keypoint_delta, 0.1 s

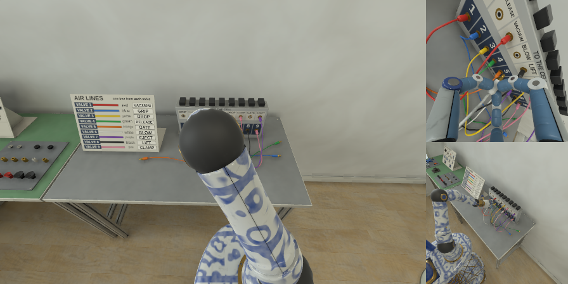R -5 578 603, 1 64 77, 87 -39 31, 9, tips 0 -15 132, 8 5 131, -12 6 132. Base. Head 0 48. Camera 1595, 0 74 67, 100 0 0

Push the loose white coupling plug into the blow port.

R502509534507497503491505497t500509493i497498499m511489488 B500500500
